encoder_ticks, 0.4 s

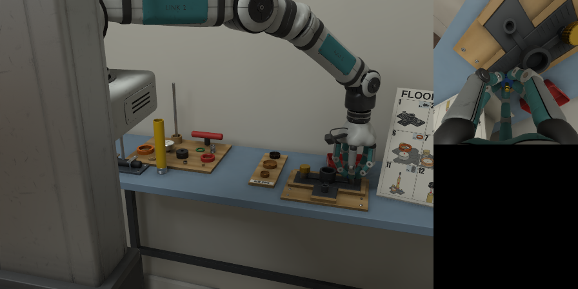R joints 45 84 42 0 54 -37, 560 -498 815, 0 0 -100, 99 -14 0, 21, tips 0 -16 146, 18 -6 148, 12 16 146, -11 15 148, -15 -6 147. Torso joints 810. Base. Camera -592 -443 1356, 89 26 -38, 27 -96 -2
2559,3006,2525,2048,2661,1628,21,0,-16,146,18,-6,148,12,16,146,-11,15,148,-15,-6,147,810,0,0,2048

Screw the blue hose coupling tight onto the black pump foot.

2558,3004,2530,2049,2658,2195,6,0,-8,142,2,1,139,5,7,140,-2,0,140,-3,-1,140,810,0,0,2048
